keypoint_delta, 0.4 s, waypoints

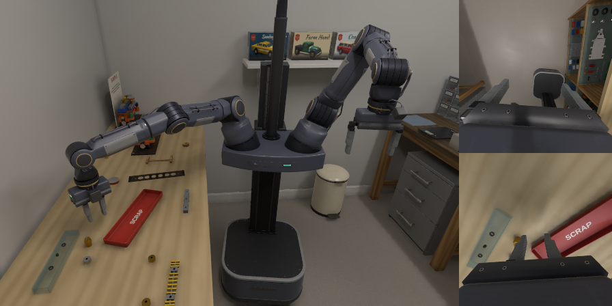R -436 621 728, 1 100 0, 69 0 72, 36. L 411 374 729, 0 100 0, -100 0 7, 110. Base. Camera 697, 0 47 88, 100 -1 0

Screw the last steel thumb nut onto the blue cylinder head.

R501502495500501501499501501 L501503494500500500500500500 B580517503
